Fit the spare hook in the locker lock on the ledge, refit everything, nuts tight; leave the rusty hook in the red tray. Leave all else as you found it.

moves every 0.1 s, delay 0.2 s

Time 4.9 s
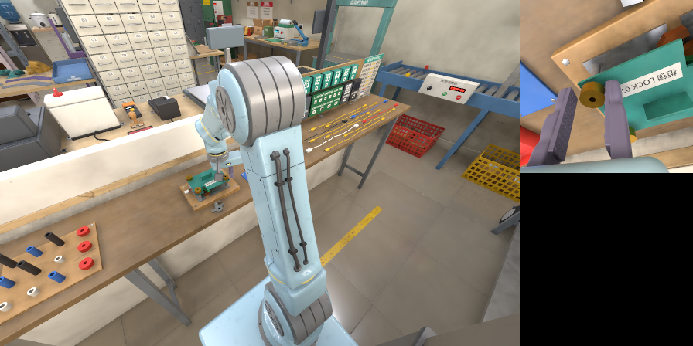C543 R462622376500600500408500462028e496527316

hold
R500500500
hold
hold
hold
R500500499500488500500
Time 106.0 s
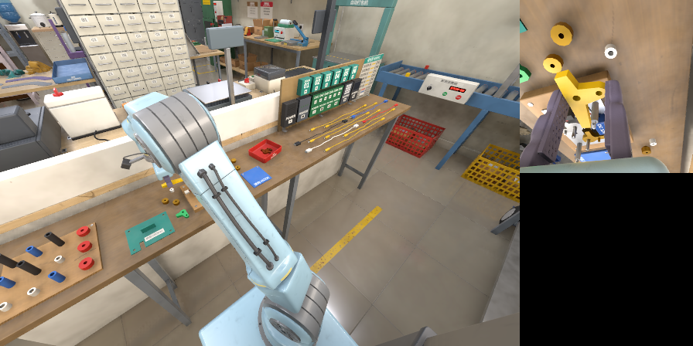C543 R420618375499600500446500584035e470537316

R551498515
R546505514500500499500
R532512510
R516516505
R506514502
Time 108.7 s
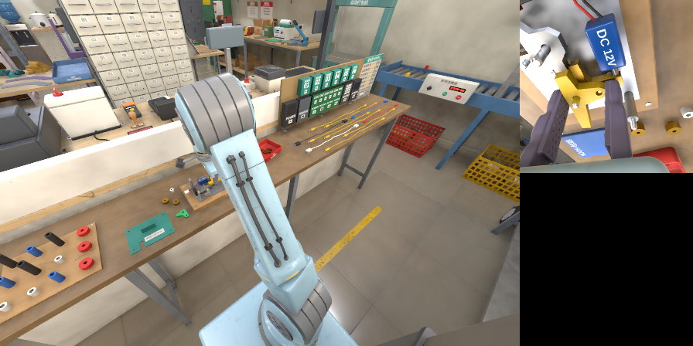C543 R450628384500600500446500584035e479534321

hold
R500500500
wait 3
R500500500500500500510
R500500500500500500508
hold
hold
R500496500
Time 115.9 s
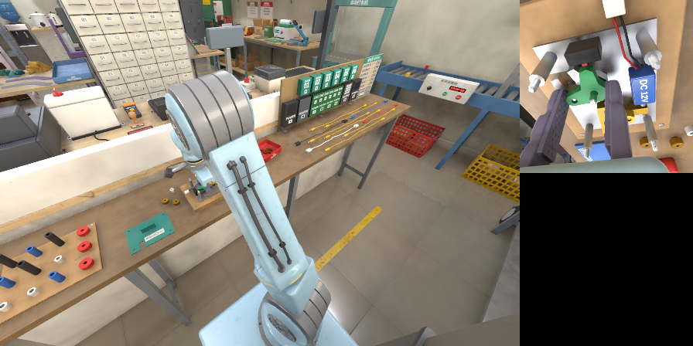C543 R445628374500600500440500580035e479532315

hold
R500501500500500500510
R500501500500500500507
hold
hold
R500499500
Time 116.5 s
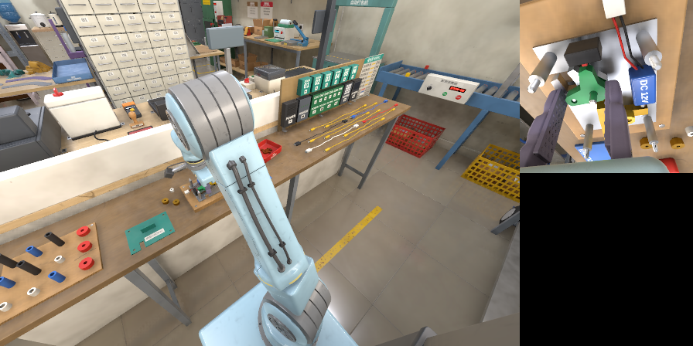C543 R445628374500600500440500580042e479532315

R499490501
R495479501
R480476502
R465482503
R453494504
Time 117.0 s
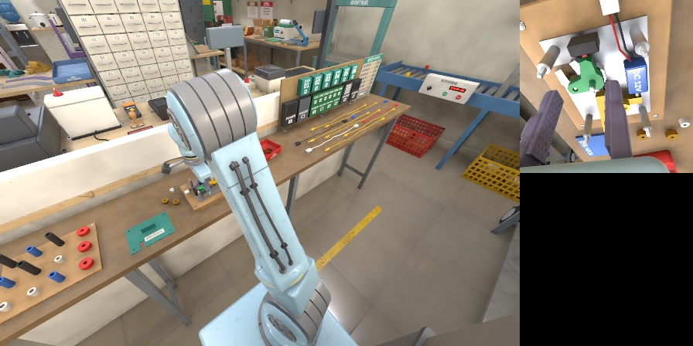C542 R441621374500600500440500580042e479532314

R448505504
R451516504
R460521503
R473523503
R485522501
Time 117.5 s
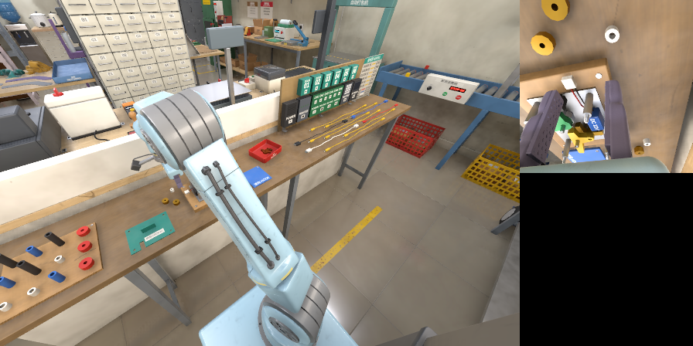C543 R416624376500600500440500580042e464542319

R494513501
R498504500
hold
hold
R500500500500500500479
hold
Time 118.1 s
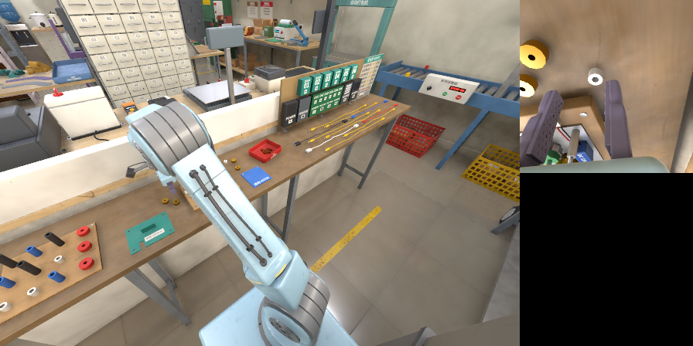C543 R412630377500600500440500580042e460545321

hold
hold
R501502500
R501508499
R501515499
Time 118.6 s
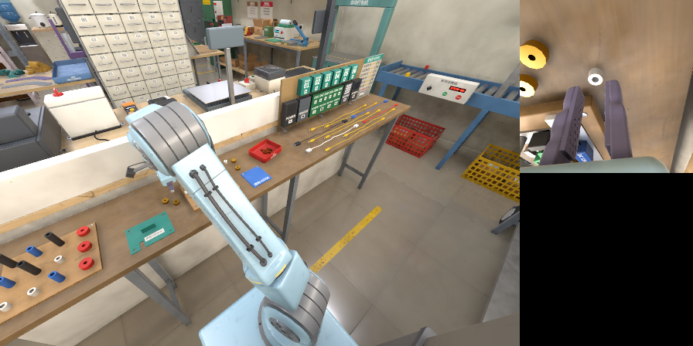C543 R412630377500600500440500580021e460545321

R500514499
R501509498
hold
R500501500
hold
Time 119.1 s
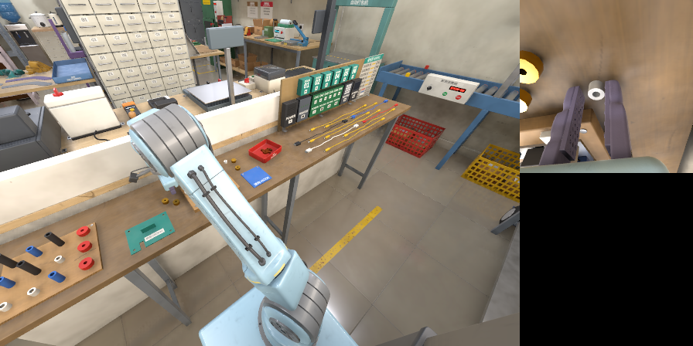C543 R412636376500600500440500580021e459546321

hold
R500500500500499500479
hold
hold
hold
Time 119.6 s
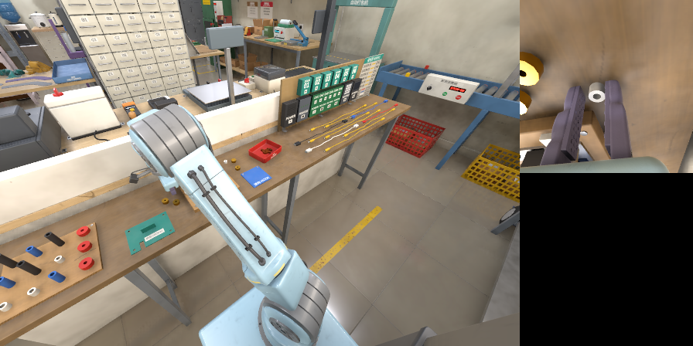C543 R412636376500600500439500579014e459546322

hold
hold
R500498499
R502487499
R506475499
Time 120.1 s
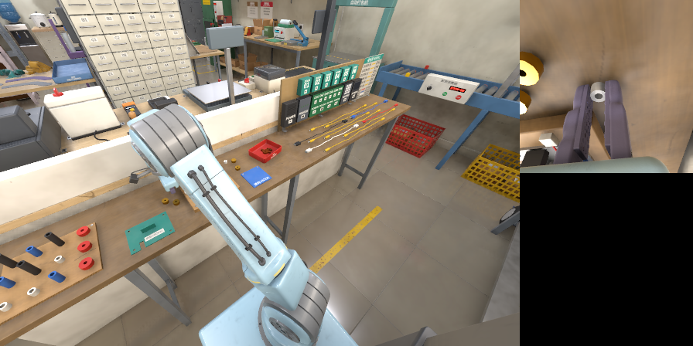C543 R412635376500600500439500579013e459546321

R519465498
R533463497500501500500
R546469496
R553479495
R550491495
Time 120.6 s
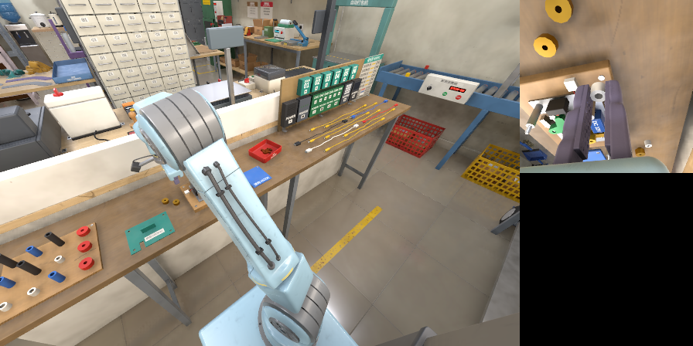C543 R429618374500600500440500580013e471536315

R542501496
R527511498
R513514499
R503511500
hold
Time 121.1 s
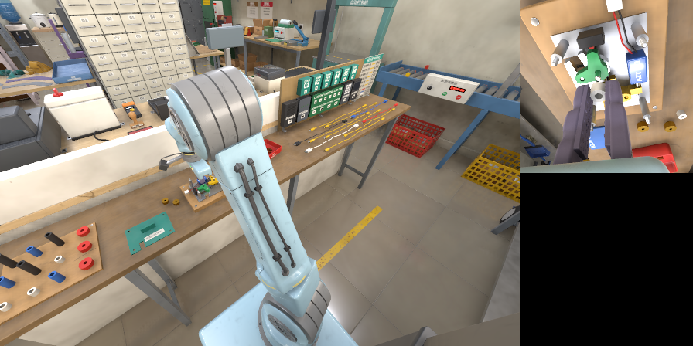C543 R444620373500600500440500580013e482530312

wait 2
R500500500
hold
R500502500
R500504500
R500505500
R500505500
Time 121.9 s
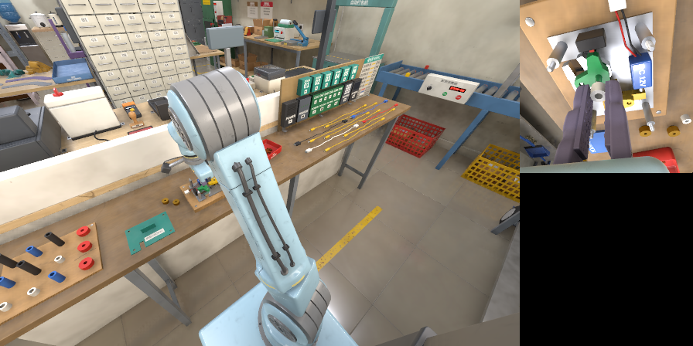C543 R445622373500600500440500580013e481531313

R500505500
R500505500
R500505500
R500505500
R500504500
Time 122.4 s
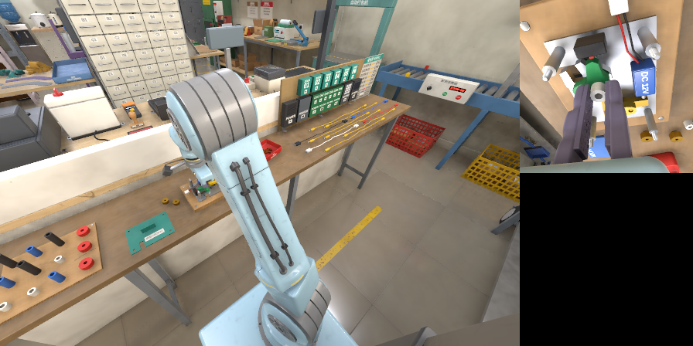C543 R445625373500600500440500580013e480531314

hold
hold
R500501500500500500510
R500501500500500500508
hold
hold
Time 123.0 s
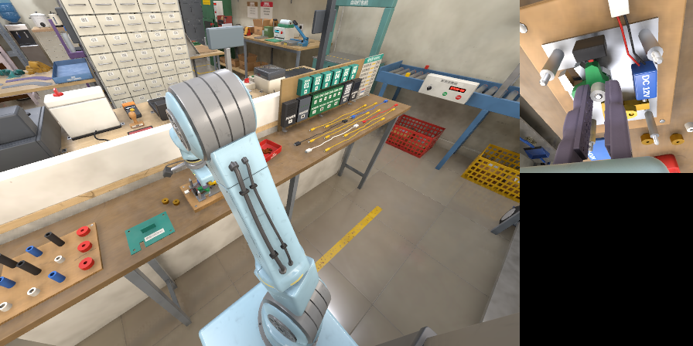C543 R445626373500600500440500580021e480531314

R500494501
R500482502
R502474511
R506474526
R511485542
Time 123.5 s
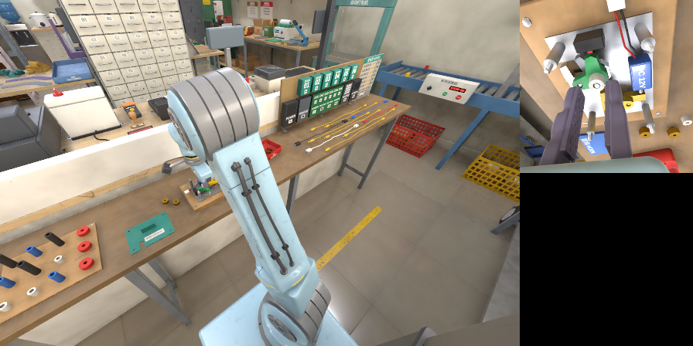C542 R445619375500600500440500580021e482530313

R513498551
R514510555
R515517554
R514520551
R512522546
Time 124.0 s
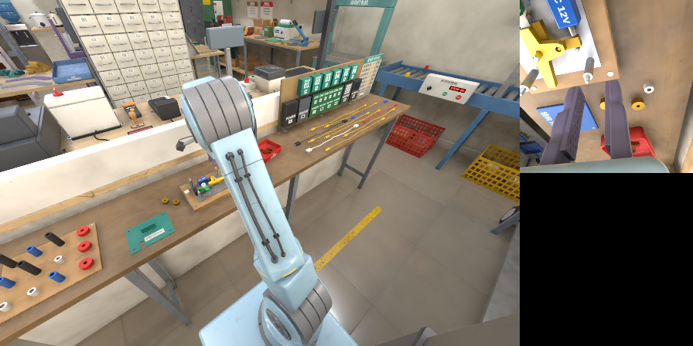C543 R452619401500600500440500580021e478539330

R510523537
R507521526
R503515514
R501507506
hold
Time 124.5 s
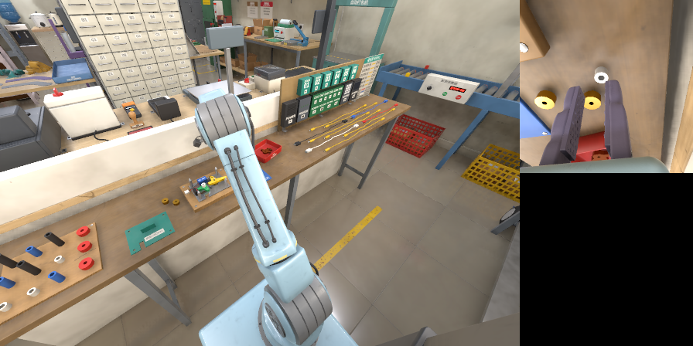C543 R456630419500600500440500580021e477551345

hold
hold
R500508499
R500516499
R500515498
R501508498
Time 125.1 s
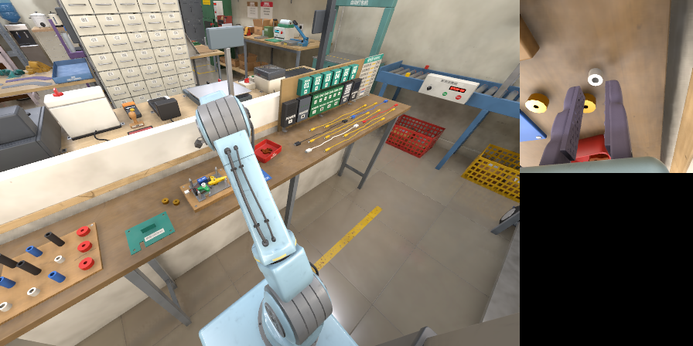C542 R456632419500600500440500580021e476552346

R501503499500499500500
hold
hold
R500500500
R500500500500500500479
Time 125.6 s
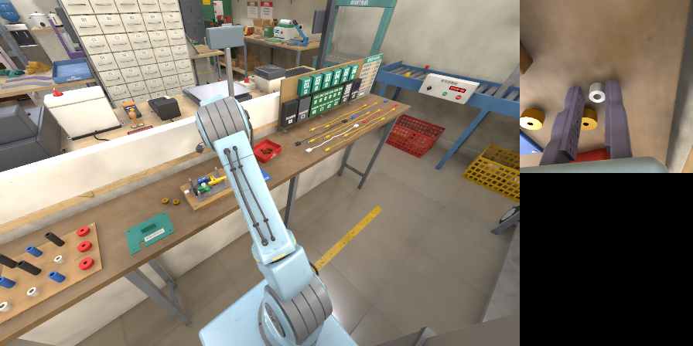C543 R456636418500600500439500579021e476552346

hold
hold
hold
hold
hold
R500499500
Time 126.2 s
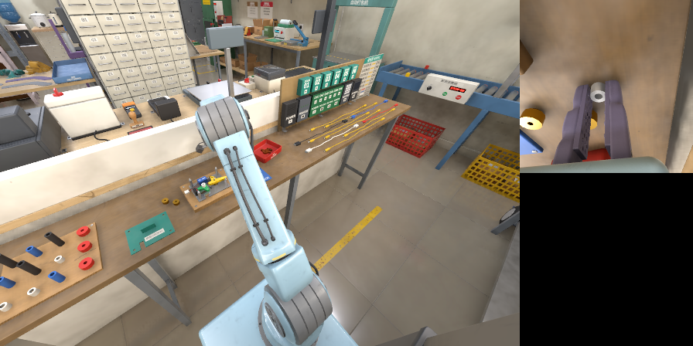C543 R456636418500600500439500579013e476552346

R500490499
R500478495
R499469484
R497466472
R496470461
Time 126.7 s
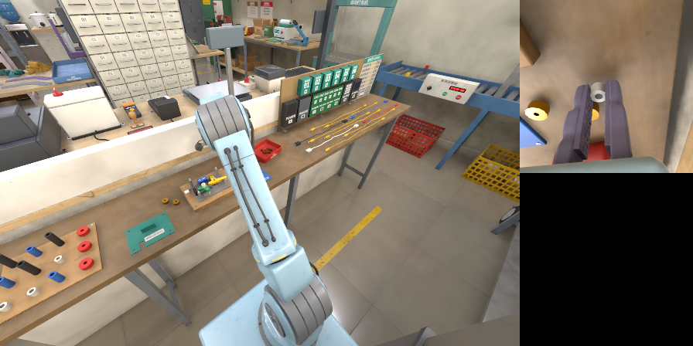C543 R456629417500600500439500579013e477548342

R495477453
R494485450
R494491450
R495499456
R497505465
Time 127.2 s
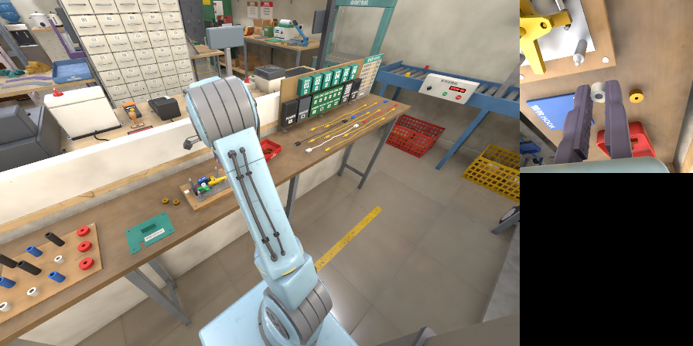C543 R454617391500600501439499579013e482533322

R498511478
R499513490
R499510498
hold
hold
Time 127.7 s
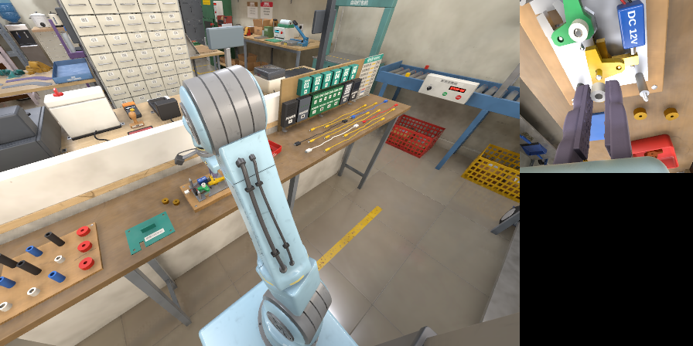C543 R453621380500600500439500579013e483531316

hold
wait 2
R500502501
R500504501
R500505500
R500505500
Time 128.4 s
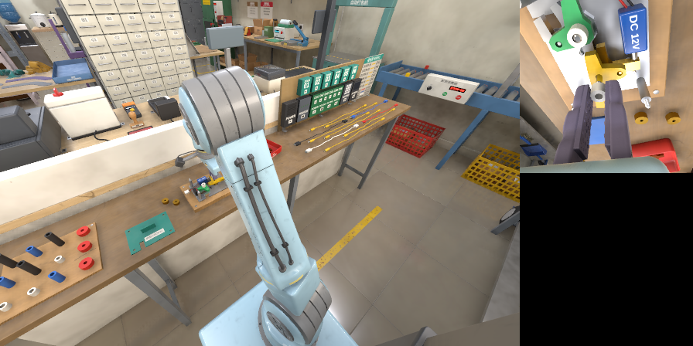C543 R453622381500600500439500579013e483531317

R500505500
R500505500
R500507500
R500505500
R500504500
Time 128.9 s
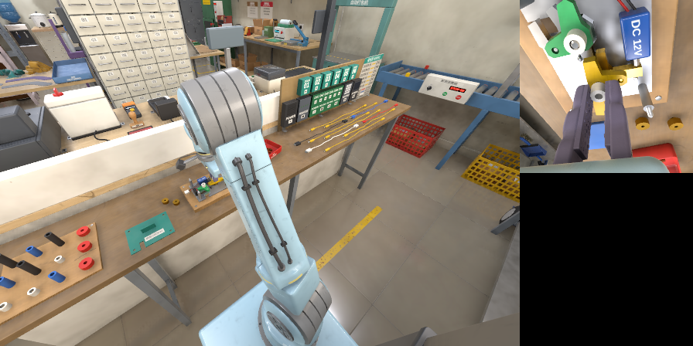C542 R453625380500600500439500579013e482532317

hold
hold
R500500500
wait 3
R500500500500500500510
R500500500500500500507
hold
hold
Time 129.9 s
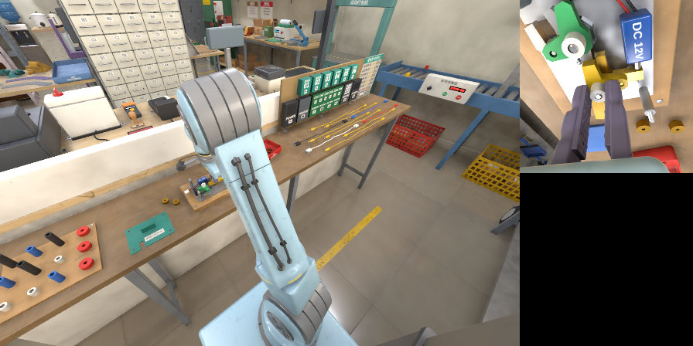C543 R453626380500600500439500579020e482532318

R500496500
R500485501
R494480496
R482485483
R471494470
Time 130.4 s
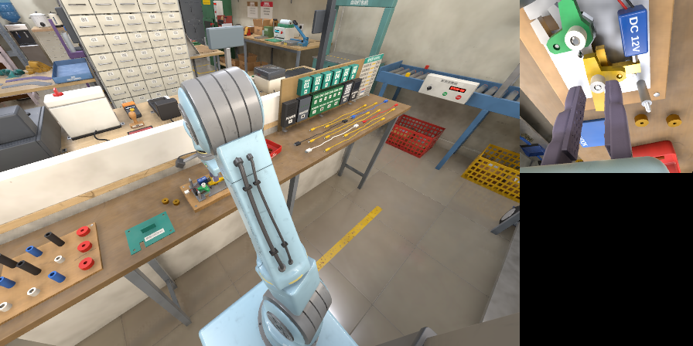C543 R452620380500600500439500579020e483531316

R464499462
R460503458
R459505457
R460506458
R459507457
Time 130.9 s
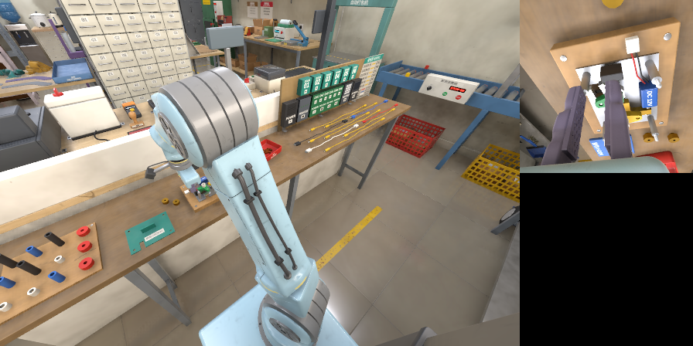C542 R433620360500600500439500579020e479529306

R460508458
R463509461
R469511467
R476513475500500501500
R485511485
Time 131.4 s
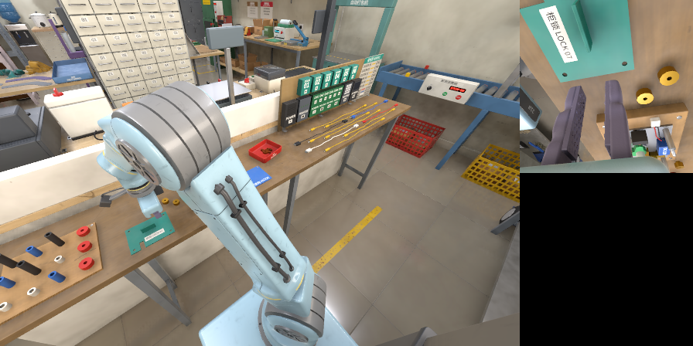C542 R412625337500600500439500579020e470532299

R494506493
hold
R500500500500500500500
hold
R500502500500500500494
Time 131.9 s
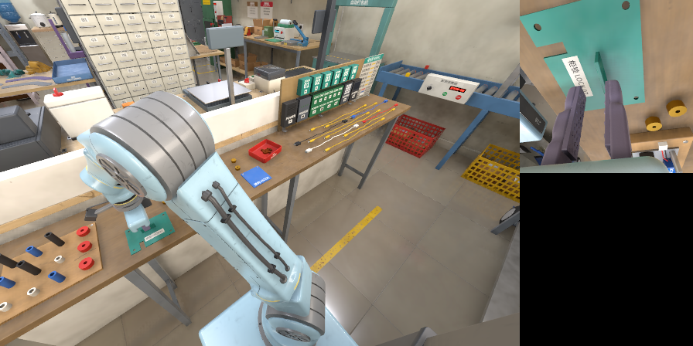C543 R409628334500600500439500579020e467533298

R501506500
R500511500
R500514500
R500513500
R501510499
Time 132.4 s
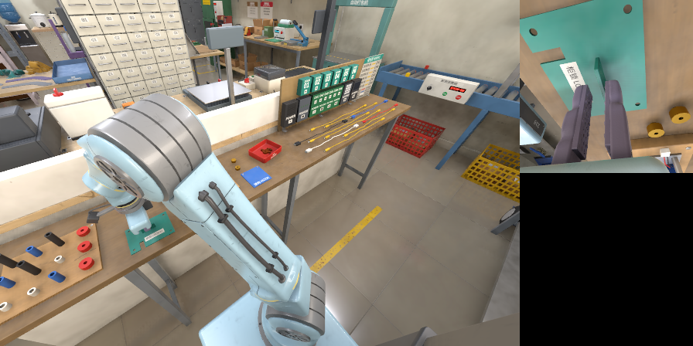C543 R409633334500600500439500579014e466534299

R501506499
hold
hold
R500500500500500500486
hold
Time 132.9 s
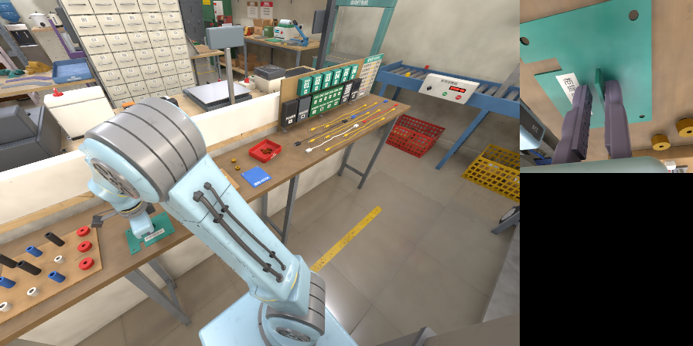C543 R409635334500600500439500579014e464535299

hold
hold
hold
hold
R500499500
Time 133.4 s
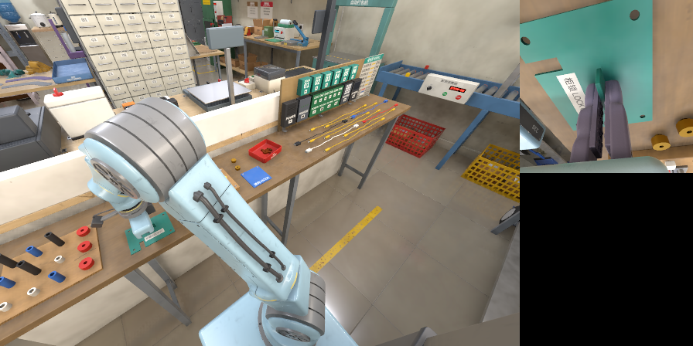C543 R409635334500600500439500579004e464535299

R501490500
R502477501
R511466511
R521463524
R531468535
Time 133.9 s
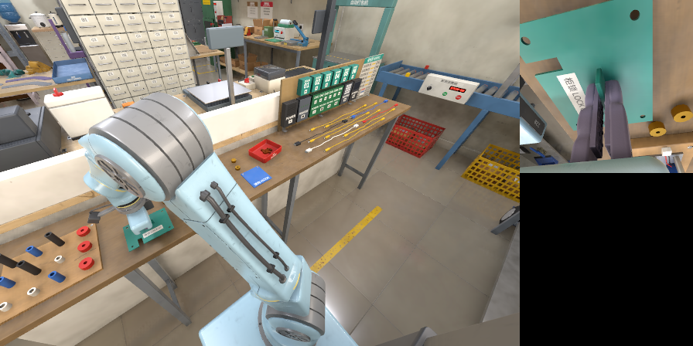C542 R413624337500600500439500579004e469532298

R534476540
R536483543
R539487545
R539492544
R539495544
